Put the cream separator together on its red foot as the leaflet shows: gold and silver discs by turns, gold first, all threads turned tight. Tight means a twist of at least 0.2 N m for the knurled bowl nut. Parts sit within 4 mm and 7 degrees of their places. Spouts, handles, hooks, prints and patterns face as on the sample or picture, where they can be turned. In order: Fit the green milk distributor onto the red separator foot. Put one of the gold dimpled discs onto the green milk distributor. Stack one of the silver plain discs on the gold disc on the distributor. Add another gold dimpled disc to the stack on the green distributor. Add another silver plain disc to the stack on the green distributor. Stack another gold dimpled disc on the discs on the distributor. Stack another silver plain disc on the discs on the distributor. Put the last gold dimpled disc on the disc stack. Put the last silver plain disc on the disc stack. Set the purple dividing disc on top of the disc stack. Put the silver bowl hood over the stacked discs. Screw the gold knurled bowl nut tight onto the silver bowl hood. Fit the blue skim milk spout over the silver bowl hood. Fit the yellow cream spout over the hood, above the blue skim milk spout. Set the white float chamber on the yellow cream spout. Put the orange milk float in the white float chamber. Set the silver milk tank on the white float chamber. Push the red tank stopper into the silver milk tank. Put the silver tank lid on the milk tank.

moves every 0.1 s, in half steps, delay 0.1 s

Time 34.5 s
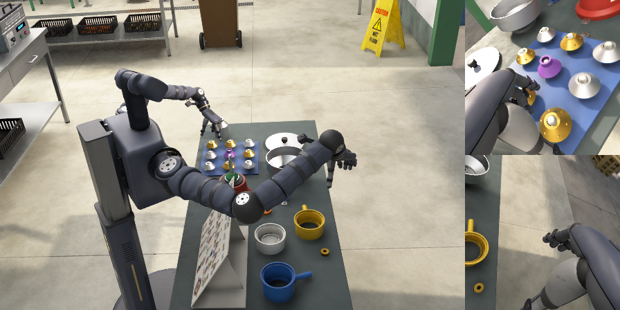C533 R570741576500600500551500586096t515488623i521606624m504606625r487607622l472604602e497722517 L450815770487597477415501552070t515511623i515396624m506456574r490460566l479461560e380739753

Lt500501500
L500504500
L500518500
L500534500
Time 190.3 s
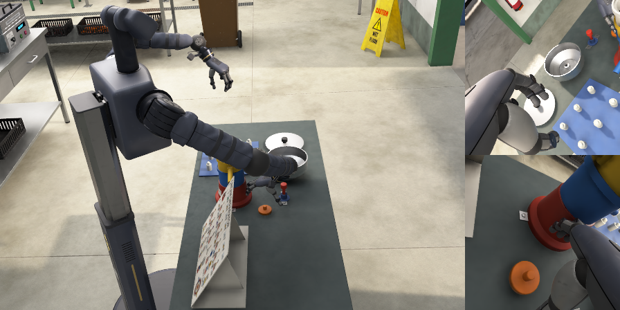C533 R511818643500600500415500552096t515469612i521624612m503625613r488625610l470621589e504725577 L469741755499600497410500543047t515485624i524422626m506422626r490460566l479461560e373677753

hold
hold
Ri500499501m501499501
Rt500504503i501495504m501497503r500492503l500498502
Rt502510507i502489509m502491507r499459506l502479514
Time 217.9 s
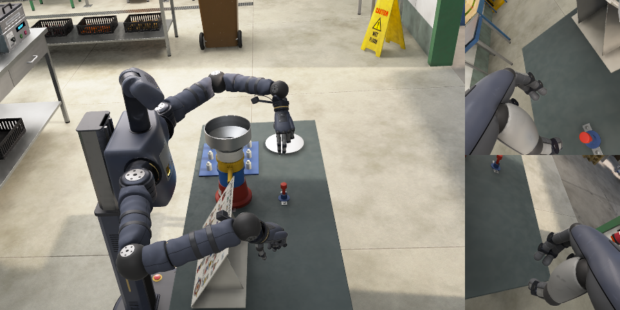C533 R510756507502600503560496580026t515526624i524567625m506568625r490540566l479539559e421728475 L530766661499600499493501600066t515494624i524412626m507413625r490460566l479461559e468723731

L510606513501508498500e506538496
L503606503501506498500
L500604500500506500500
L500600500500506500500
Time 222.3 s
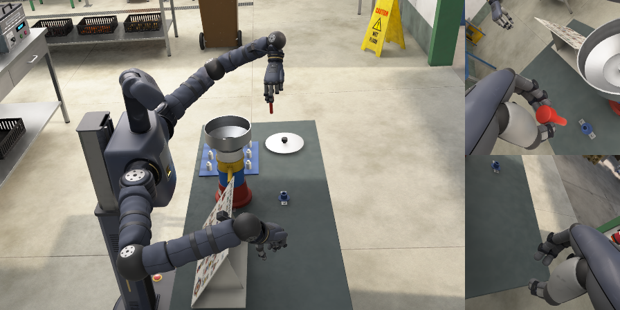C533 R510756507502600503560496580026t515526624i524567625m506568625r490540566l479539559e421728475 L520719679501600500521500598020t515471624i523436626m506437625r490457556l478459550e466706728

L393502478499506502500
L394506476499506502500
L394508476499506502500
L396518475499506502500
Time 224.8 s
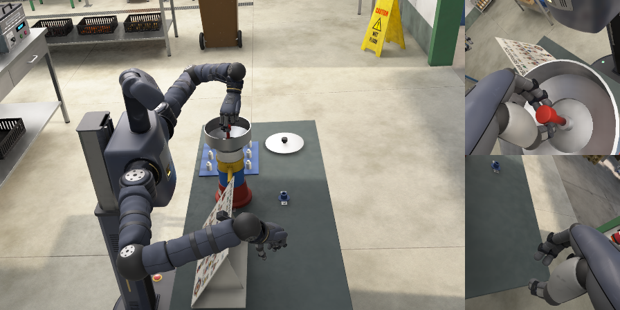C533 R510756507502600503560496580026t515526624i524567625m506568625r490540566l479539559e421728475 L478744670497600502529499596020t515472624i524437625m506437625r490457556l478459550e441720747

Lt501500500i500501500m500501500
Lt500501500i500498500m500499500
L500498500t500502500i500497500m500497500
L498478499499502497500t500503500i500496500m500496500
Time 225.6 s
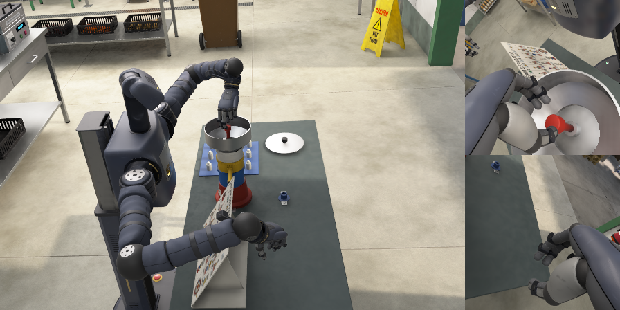C533 R510756507502600503560497580026t515526624i524567625m506568625r490540566l479539559e421728475 L477738666500600500529500596034t515478624i524430625m506429625r490459559l478460552e442719746

L497520490i500499500r500499504l500500502
L500530500r500499503l500500502
L499540502r500499503e484506509
L499542502r500500502e487508506
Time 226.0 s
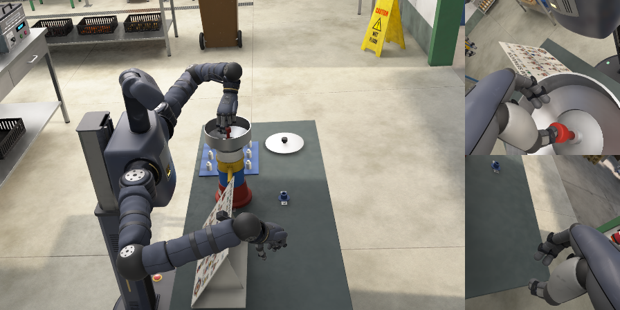C533 R510756507502600503560496580026t515526624i524567625m506568625r490540566l479539559e421728475 L476742664500600500529500596035t515478624i524428625m507429625r490458563l478460557e443719746

L502538501t499500501l500500502e489510506
L502540501r500501501
L503536503r500501501
L504522506l501500501
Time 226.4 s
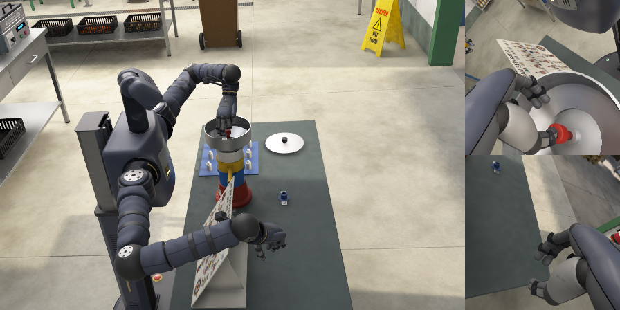C533 R509756507502600503560496580026t515526624i524567625m506568625r490540566l479539559e421727475 L476743664501600502528497596036t515480623i524428625m507429625r490459565l478460559e442718746

L504506506t500498502r500501501
L503502503
hold
L500506500496500500500
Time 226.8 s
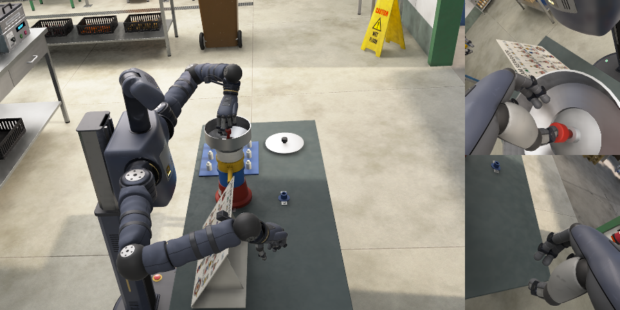C533 R510756507502600503560497580026t515526624i524567625m506568625r490540566l479539559e421728475 L476743664500600502529498596034t515478625i524428625m506429625r490460566l479460559e443719746

hold
L501504503t499502499i500497500m500497500
L501496503497498501500t499512499i500489500m500489500
L501482503t499522499i500483501m500483501
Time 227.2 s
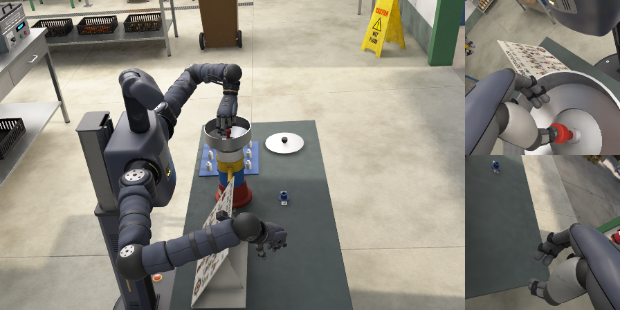C533 R510756507502600503560496580026t515526624i524567625m506568625r490540566l479539559e421728475 L476743664500600501528499596041t515481625i524425625m507425625r490460566l479460559e442719746

L500462500t500517499i500486500
L501448503500496500500t501508500m500492500
L512438518500484500500t501500500
L525440540500470500500
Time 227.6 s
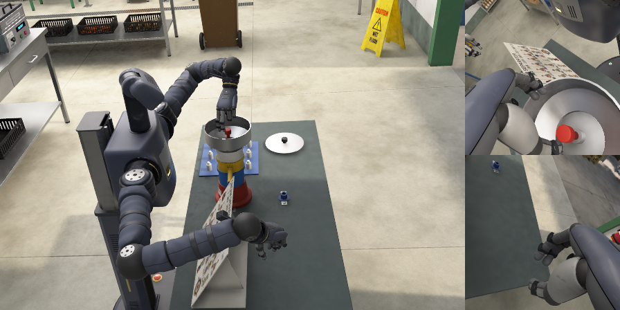C533 R510756507502600503560496580026t515526624i524567625m506568625r490540566l479539559e421728475 L477734665500600500526500597071t515497624i524411625m507411626r490460566l479460559e443717745

L539468565500464500500
L549502583500462500500
L553518589500462500500
L555522590500462500500
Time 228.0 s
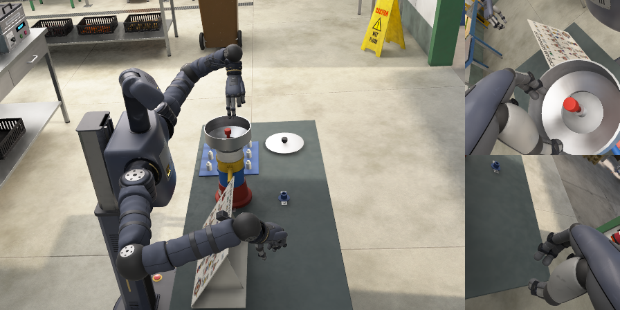C533 R510756508502600503560496580026t515526624i524567625m506568625r490540566l479539559e421728475 L487730682500600499495501600070t515496624i524411625m507411625r490460566l479460559e435720748

L556522588500462500500
L554524588502462501500
L553524589503462499500
L553528589503462499500
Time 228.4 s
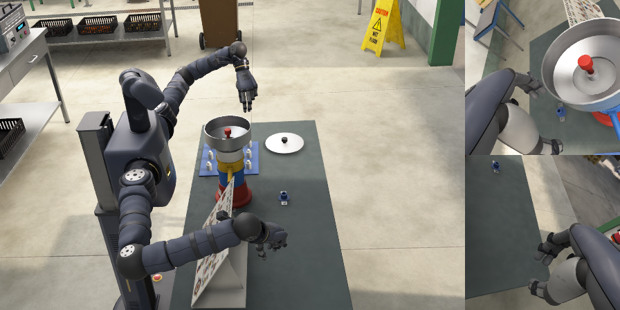C533 R510756507502600503560496580026t515526624i524567625m506568625r490540566l479539559e421728475 L497734698499600499471500596070t515496624i524411625m507411625r490460566l479460559e431722750

L555534586501462498500
L552544580501462498500
L549554577501462498500
L545562573500462500500
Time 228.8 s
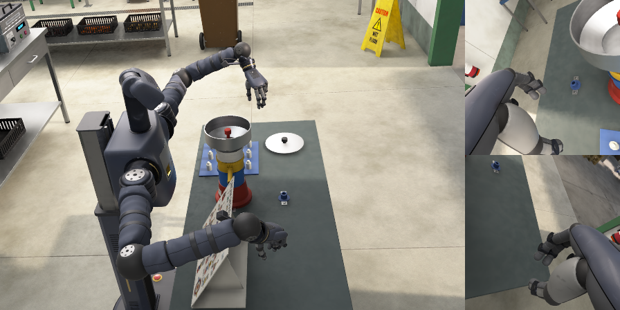C533 R510756507502600503560496580026t515526624i524567625m506568625r490540566l479539559e421728475 L509742717500600500445500584070t515496624i524411625m507411625r490460566l479460559e427725751

L540570567502462501500
L539578560503462499500
L538582558501462498500
L536584557501462498500
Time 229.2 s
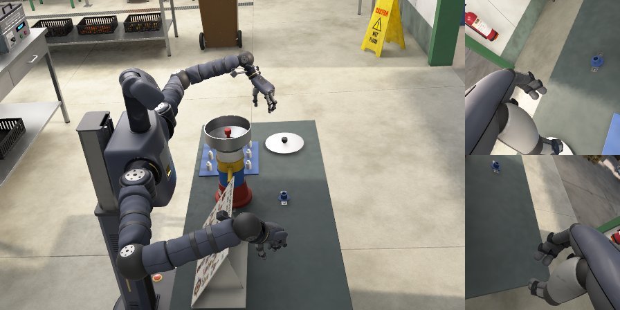C533 R510756507502600503560496580026t515526624i524567625m506568625r490540566l479539559e421728475 L517758731499600500424500565070t515496624i524411625m507411625r490460566l479460559e425727751

L537584555501462498500
L537584555501462498500
L537584555501462498500
L537582555501462498500
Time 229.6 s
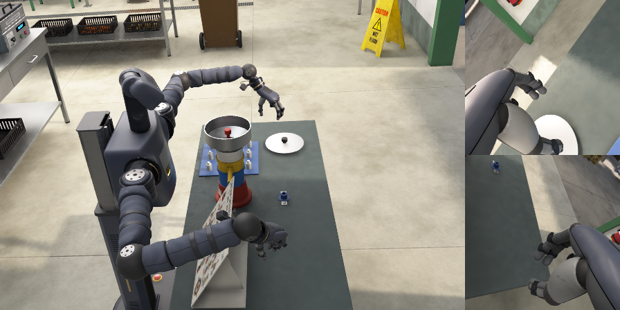C533 R510756507502600503560496580026t515526624i524567625m506568625r490540566l479539559e421728475 L525776744500600500409500541070t515496624i524411625m507411625r490460566l479460559e425729751

Re500502500 L537582553501462498500e530500495
L537584553500462500500
L537582553501462498500
L535586554501462498500
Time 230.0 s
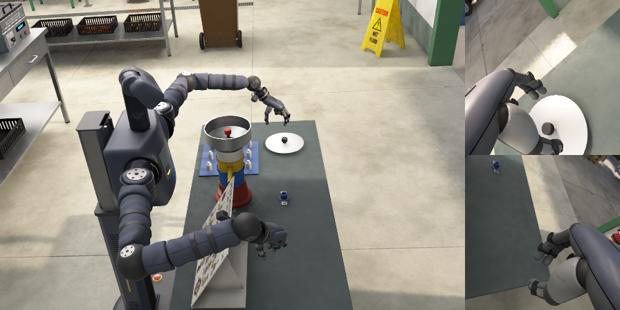C533 R510756507502600503560497580026t515526624i524567625m506568625r490540566l479539559e421728475 L533796757500600499401500510070t515496624i524411625m507411625r490460566l479460559e433730749

L537584555501462498500
L537582553502464501500e565520476
L534572545502468501500
L529554535501474498500
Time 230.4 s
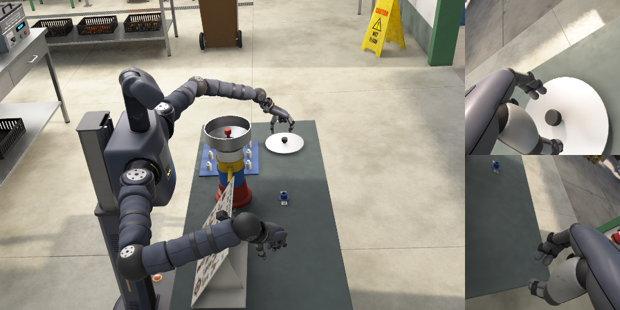C533 R510756508502600503560496580026t515526624i524567625m506568625r490540566l479539559e421728475 L539811768499600500401499486070t515496624i524411625m507411625r490460566l479460559e443734746

L516532519501484498500
L507510505
hold
hold
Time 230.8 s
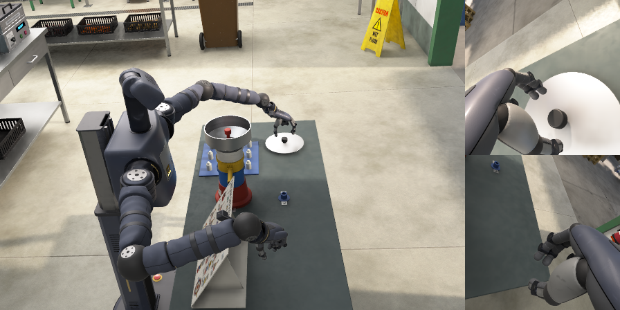C533 R510756508502600503560496580026t515526624i524567625m506568625r490540566l479539559e422729475 L542817772500600500403500477070t515496624i524411625m507411625r490460566l479460559e450738743

hold
hold
L500524500t500492500i500509500m500508500
L500544500t500488500i500513500m500512500
L500546500t500489500i500513500m500512500
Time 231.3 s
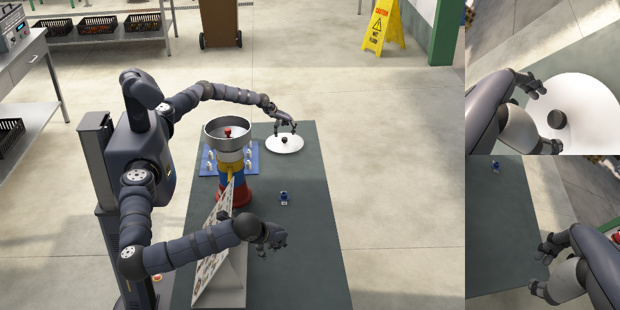C533 R510756507502600503560496580026t515526624i524567625m506568625r490540566l479539559e422729475 L542820771500600500403500477062t515492625i524415625m507415625r490460566l479460559e451740742

L500532500t500490500i500512500m500512500
L500516500t500490500i500512500m500512500
Lt500491500i500510500m500511500
Lt500490500i500505500m500505500
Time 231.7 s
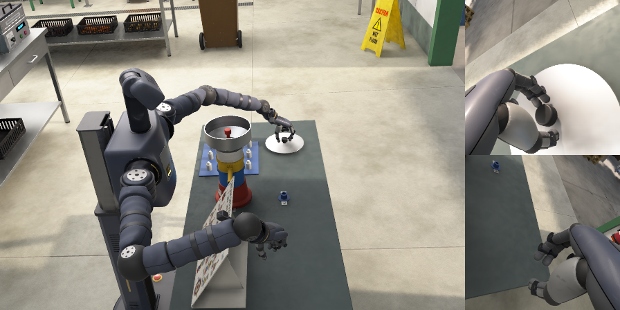C533 R510756508502600503560497580026t515526624i524567625m506568625r490540566l479539559e422729475 L542826772500600500403500477036t515480625i524430625m507429625r490460566l479460559e452743741

Lt500496500i500503500m500504500
Lt500498499m500502499
Lt501490497i499506498m499507497r500500498l500500498
Lt501482495i498510497m499509496r500500497
Lt502480494i498510497m499510496r500500497l501500497
